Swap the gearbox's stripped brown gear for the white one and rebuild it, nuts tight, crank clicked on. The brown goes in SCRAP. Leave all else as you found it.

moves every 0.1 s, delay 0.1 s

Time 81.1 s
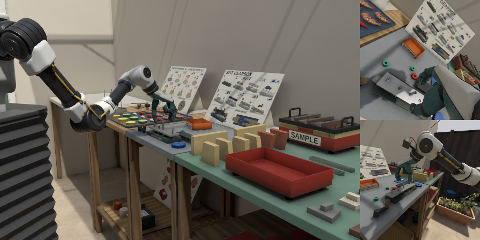C512 R481577620500600499586501551057t515511625i524582625m506582625r490540566l479539559e419559547

R499527499t500505500i499495500m500495500
R499516499
Ri500495500m500495500
Rt500504500i500495500m500495500
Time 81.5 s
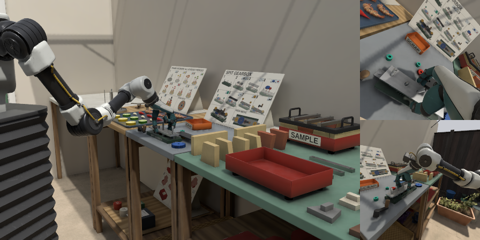C512 R480587620500600500586500552049t515515625i523578625m506578625r490540566l479539559e416562544

R499498500t500504500i500495500m500495500
Rt500504500i500495500m500495500
Rt500499500i500495500m500499500
Rt500506499i500497499m500498499r500500499
Rt501513498i499495499m500495498r500500497l500500498
Rt501519496i499493498m500492497l501500497
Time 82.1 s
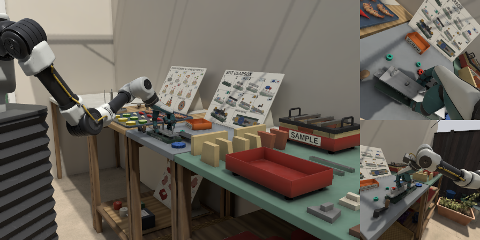C512 R481587620500600500586500552042t515517625i524573626m506574625r490540566l479539559e416562544

R498493499r500500497
R499484499i499491498m500491498r500500497l501501497
R499472500i499490498r500500497
R499462500r500500497l500500498
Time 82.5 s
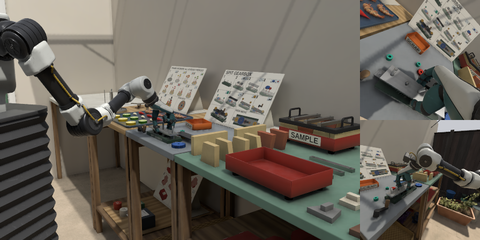C512 R480586620500600500586500552039t515519624i524573625m506573625r490540563l479539556e416562544

R501462507500498500500r500500497l500500498
R505471518499493500500
R509485533499487500500r500501497l500501498
R513497545500480500500
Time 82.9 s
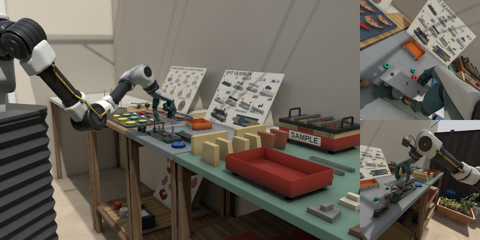C512 R481573623500600500584500554039t515519624i524573625m507573625r490540559l479540553e419558549

R514507550501477500500
R514517548501475499500r499501499l500501499
R512526540501477499500
R508533528501481499500
